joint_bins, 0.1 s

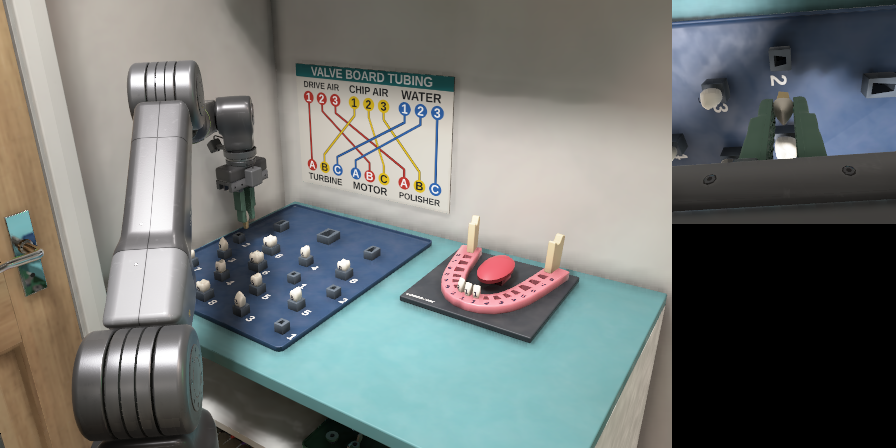R joints -40 63 37 0 80 -49, 641 411 76, 0 0 -100, 100 -1 0, 15. Torso joints 453. Base. Camera -256 -512 595, 73 55 -40, 59 -81 -4

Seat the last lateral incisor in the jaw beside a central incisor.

135 119 141 128 123 116 0 128 128 128 128
